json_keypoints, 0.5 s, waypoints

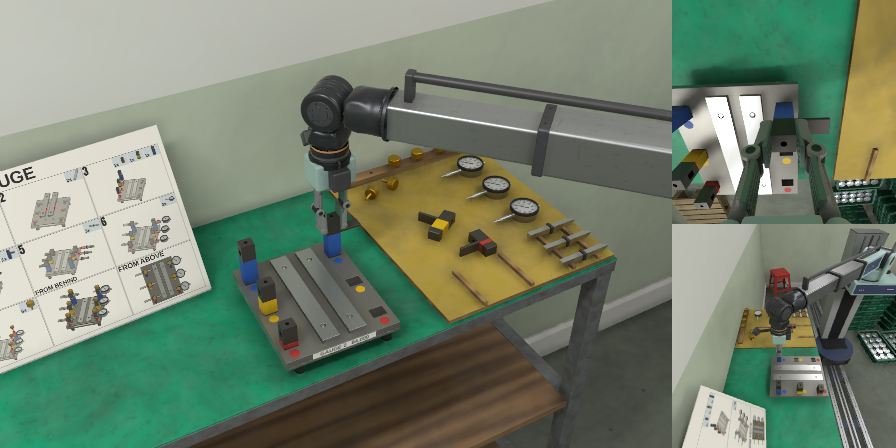R 637 -641 114, 1 0 -100, -100 2 -1, 24. Base. Camera 1103 341 926, -35 -72 -60, -89 45 -3
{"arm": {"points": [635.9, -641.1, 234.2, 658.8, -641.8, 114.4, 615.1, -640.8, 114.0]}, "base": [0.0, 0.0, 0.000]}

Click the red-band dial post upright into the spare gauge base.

{"arm": {"points": [637.8, -641.0, 233.6, 666.9, -641.8, 113.6, 609.0, -640.6, 113.6]}, "base": [0.1, 0.0, 0.000]}
